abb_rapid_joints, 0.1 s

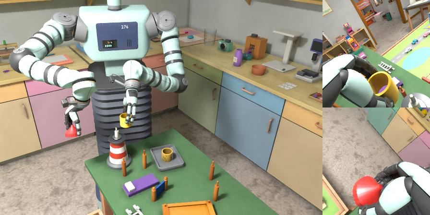R joints 73 44 -68 86 133 -138 -102, 495 -211 949, 32 1 -95, -80 -53 -28, 48, tips 13 9 105, 17 70 105, 3 68 105. L joints 37 12 -43 113 33 -110 106, 466 -18 960, 19 -29 -94, -98 -15 -15, 42, tips 13 -9 105, 18 -64 105, 3 -63 105. Torso joints 296. Base. Camera 1353 -95 1512, -85 20 -49, 23 97 1
T_ROB_R: MoveAbsJ [72.6,44.3,-67.9,85.5,132.8,-138.3,-101.6], vmax, fine, tool0;
T_ROB_R: g_MoveTo 47.5;
T_ROB_R: Set_thumb [13.5,8.9,104.7];
T_ROB_R: Set_index [17.3,70.5,105.5];
T_ROB_R: Set_middle [3.2,67.6,105.0];
T_ROB_L: MoveAbsJ [37.0,11.8,-42.5,113.0,33.3,-110.3,105.8], vmax, fine, tool0;
T_ROB_L: g_MoveTo 41.6;
T_ROB_L: Set_thumb [12.7,-9.0,104.6];
T_ROB_L: Set_index [17.7,-63.6,105.3];
T_ROB_L: Set_middle [3.3,-62.8,105.2];
Set_torso [295.8];
Set_base [0.0,0.0,0.0];

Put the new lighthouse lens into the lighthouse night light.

T_ROB_R: MoveAbsJ [72.7,44.3,-68.0,85.5,132.9,-138.3,-101.5], vmax, fine, tool0;
T_ROB_R: g_MoveTo 32.5;
T_ROB_R: Set_thumb [15.0,31.7,100.7];
T_ROB_R: Set_index [16.0,54.9,103.7];
T_ROB_R: Set_middle [4.1,61.5,103.8];
T_ROB_L: MoveAbsJ [41.1,12.0,-47.8,111.0,35.8,-108.6,109.0], vmax, fine, tool0;
T_ROB_L: g_MoveTo 26.8;
T_ROB_L: Set_thumb [13.7,-27.0,102.5];
T_ROB_L: Set_index [17.1,-52.3,103.3];
T_ROB_L: Set_middle [3.1,-56.8,104.3];
Set_base [0.0,-0.1,0.0];
